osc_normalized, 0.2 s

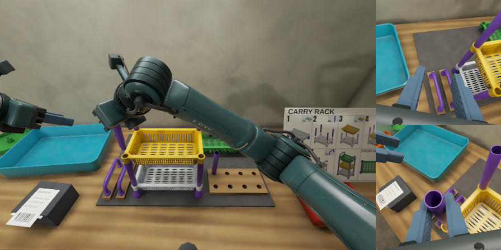R 452 189 1123, 45 61 -65, 81 -59 0, 19. L 476 343 1108, 67 -31 -68, -42 -91 0, 37. Base. Head 0 36. Camera 117 0 1352, 81 0 -59, 0 -100 0

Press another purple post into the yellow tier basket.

[-0.030, -0.007, -0.050, 0.000, 0.000, 0.000, 0.82, 0.000, 0.000, 0.000, 0.000, 0.000, 0.000, 0.33, 0.000, 0.000, 0.000, 0.000, 0.000]
